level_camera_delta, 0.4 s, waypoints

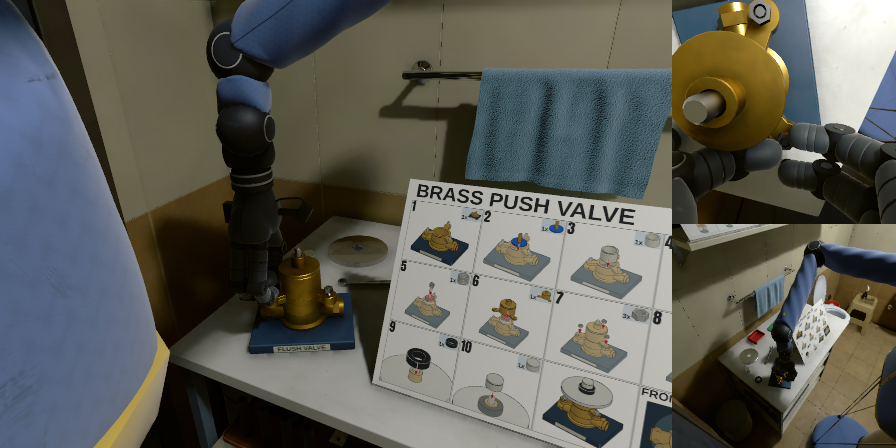R -129 387 592, 0 100 -1, -22 -1 -98, 0, tips 0 -13 159, 15 12 161, -15 6 158. Camera 1276, -2 42 91, 100 4 0

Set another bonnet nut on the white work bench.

R500499498500466500500t500504497i500494497m500499500
